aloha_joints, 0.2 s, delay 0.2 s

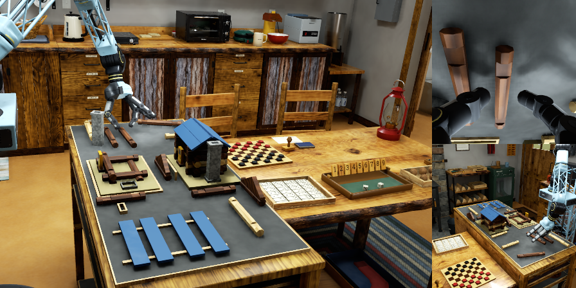R joints -41 44 3 102 -29 47 62, 579 369 930, 11 -34 -93, 99 8 9, 36, tips 0 -31 176, 30 125 157, 0 29 178, -30 125 157. Torso joints 579. Camera 226 -1469 1564, 37 86 -36, 93 -37 7
[-0.712, 0.773, 0.061, 1.776, -0.510, 0.827, 1.089, 0.24, 0.000, -0.031, 0.176, 0.030, 0.125, 0.157, 0.000, 0.029, 0.178, -0.030, 0.125, 0.157, 0.579]

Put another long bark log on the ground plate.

[-0.714, 0.785, 0.057, 1.775, -0.513, 0.814, 1.094, 0.24, 0.000, -0.031, 0.176, 0.030, 0.124, 0.157, 0.000, 0.029, 0.178, -0.030, 0.124, 0.158, 0.579]
